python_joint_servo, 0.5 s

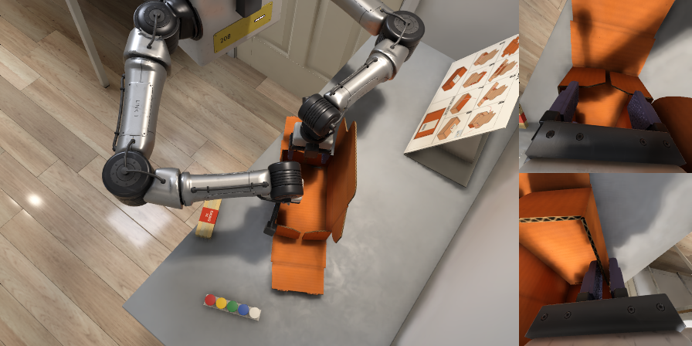R joints 75 49 -79 104 95 -89 -79, 488 -215 919, -18 19 -97, -73 -68 0, 15. L joints 87 6 -92 95 87 -89 42, 452 -83 939, 0 1 -100, 74 68 1, 78. Torso joints 286. Base. Camera 758 -596 1893, -32 35 -88, 66 75 6
right.servo_j([1.312, 0.848, -1.382, 1.817, 1.662, -1.552, -1.370])
right.gripper.move(0.015)
left.servo_j([1.516, 0.100, -1.597, 1.655, 1.510, -1.548, 0.727])
left.gripper.move(0.078)
torso.move(0.286)
base.move(0.000, 0.000, 0.000)

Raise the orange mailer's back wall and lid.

right.servo_j([1.370, 0.856, -1.365, 1.821, 1.710, -1.598, -1.347])
right.gripper.move(0.052)
left.servo_j([1.502, 0.101, -1.607, 1.653, 1.497, -1.533, 0.726])
left.gripper.move(0.079)
torso.move(0.283)
